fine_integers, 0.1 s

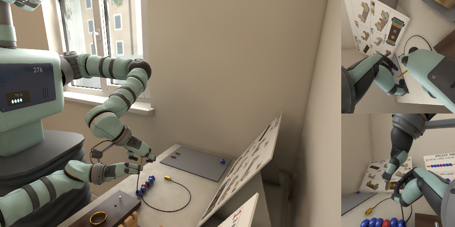R 429 45 894, 65 65 -39, 74 -43 52, 0, tips 15 32 90, 16 42 92, 5 37 53. L 425 68 915, -12 53 -84, -99 -9 9, 17, tips 14 -18 91, 14 -59 92, 6 -37 59. Base. Camera 658 -462 1242, -24 93 -27, 97 24 0
42945,4465,89385,-19589,-16193,-16713,0,1472,3177,9015,1623,4231,9164,514,3736,5336,42482,6835,91546,-20056,18756,6719,1707,1378,-1829,9122,1401,-5873,9155,568,-3719,5903,0,0,0

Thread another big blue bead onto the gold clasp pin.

42942,4463,89384,-19590,-16193,-16711,0,1575,4144,8551,1824,3298,8487,512,3691,5361,42491,6837,91599,-20055,18758,6732,1599,1388,-1880,9069,1383,-5952,9162,568,-3626,6223,2,6,3
